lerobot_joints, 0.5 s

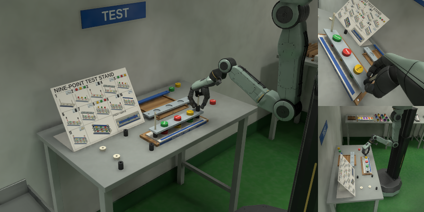R joints 19 -13 131 10 -81 -15, 457 -75 93, 2 -1 -100, 100 -4 2, 21, tips 20 36 148, 31 77 150, 8 75 150, -13 51 67. Torso joints 705. Base. Camera 25 1521 863, 34 -84 -43, -93 -38 0
{"j1.pos": 19.5, "j2.pos": -13.1, "j3.pos": 130.9, "j4.pos": 10.3, "j5.pos": -81.3, "j6.pos": -15.3, "grip.pos": 18, "thumb_x.pos": 19.6, "thumb_y.pos": 36.4, "thumb_z.pos": 148.2, "index_x.pos": 30.7, "index_y.pos": 77.0, "index_z.pos": 149.8, "middle_x.pos": 8.2, "middle_y.pos": 75.4, "middle_z.pos": 149.7, "ring_x.pos": -13.5, "ring_y.pos": 51.4, "ring_z.pos": 67.2, "t1.pos": 705.0, "forward.pos": 0.0, "left.pos": 0.0, "turn_left.pos": 0.0}

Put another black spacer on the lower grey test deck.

{"j1.pos": 19.5, "j2.pos": -9.8, "j3.pos": 136.6, "j4.pos": 10.2, "j5.pos": -90.1, "j6.pos": -13.7, "grip.pos": 27, "thumb_x.pos": 19.6, "thumb_y.pos": 31.8, "thumb_z.pos": 148.2, "index_x.pos": 30.7, "index_y.pos": 81.1, "index_z.pos": 149.8, "middle_x.pos": 8.2, "middle_y.pos": 80.6, "middle_z.pos": 149.7, "ring_x.pos": -13.4, "ring_y.pos": 48.1, "ring_z.pos": 78.2, "t1.pos": 705.1, "forward.pos": 0.0, "left.pos": 0.0, "turn_left.pos": 0.0}
